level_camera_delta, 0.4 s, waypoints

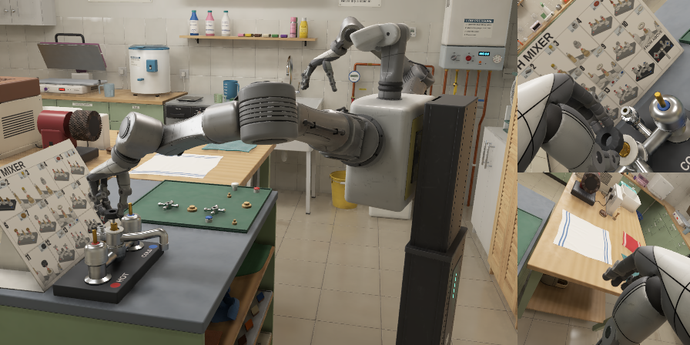R 231 226 1919, 0 100 0, -86 0 52, 104, tips 9 -10 133, 25 112 135, 7 113 135, -11 113 131. L -344 433 1133, 0 100 0, 90 0 -44, 29, tips 15 -26 134, 26 -71 135, 7 -71 135, -11 -47 60. Base. Camera 1464, 0 28 96, 100 -2 0

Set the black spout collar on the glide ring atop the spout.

R500500500500500500500 L500506501500500500485t502473491i499511497m499516494r500501500 B500500500
